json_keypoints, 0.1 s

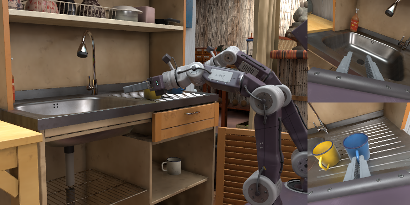R 572 -59 527, 88 1 -48, 1 -100 0, 8. L 530 338 524, 88 41 -24, 42 -91 0, 38. Camera -413 1211 651, 68 -72 -14, -73 -68 1
{"right": {"points": [466.6, -60.3, 584.2, 571.9, -45.6, 526.9, 572.1, -73.2, 526.8]}, "left": {"points": [423.9, 289.3, 553.0, 541.7, 312.4, 524.3, 517.4, 364.6, 524.2]}}

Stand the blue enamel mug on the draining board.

{"right": {"points": [480.7, -59.6, 572.0, 585.8, -42.3, 515.8, 587.2, -62.3, 515.8]}, "left": {"points": [423.8, 289.3, 553.2, 541.6, 312.4, 524.5, 517.3, 364.6, 524.4]}}
